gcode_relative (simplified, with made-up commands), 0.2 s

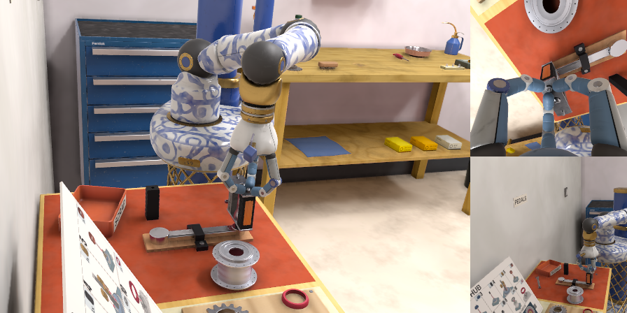R 539 246 116, 1 0 -100, -42 -91 0, 15, tips 0 -15 132, 13 8 132, -13 7 133. Base. Camera 1398 366 555, -91 -16 -39, -21 97 9

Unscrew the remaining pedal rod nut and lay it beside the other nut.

G91 G1 X0.2 Y0.4 Z-0.1 A0.5 B0.0 C-22.8 S5.2
M100 (thumb) 0.0 3.0 0.0
M100 (index) -2.0 -1.0 0.0
M100 (middle) 2.0 -1.0 0.0
